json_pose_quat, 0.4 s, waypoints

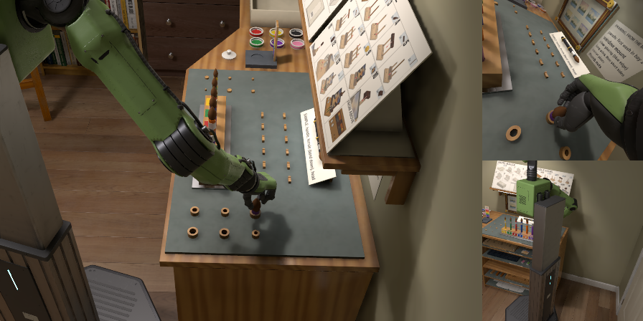R 214 -526 883, -1 1 -100, 86 -51 -2, 25, tips 15 28 123, 24 67 125, 6 68 125, -10 40 65. Base. Camera -718 -719 1972, 69 18 -70, 29 -96 4
{"arm": {"position": [0.214, -0.526, 0.883], "rotation": [0.008, -0.868, -0.497, 0.001], "gripper": 0.025, "thumb": [0.015, 0.028, 0.123], "index": [0.024, 0.067, 0.125], "middle": [0.006, 0.068, 0.125], "ring": [-0.010, 0.040, 0.065]}, "base": [0.000, 0.000, 0.000]}

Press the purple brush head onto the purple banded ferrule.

{"arm": {"gripper": 0.016, "thumb": [0.015, 0.031, 0.124], "index": [0.024, 0.060, 0.126], "middle": [0.006, 0.063, 0.125], "ring": [-0.010, 0.040, 0.066]}}
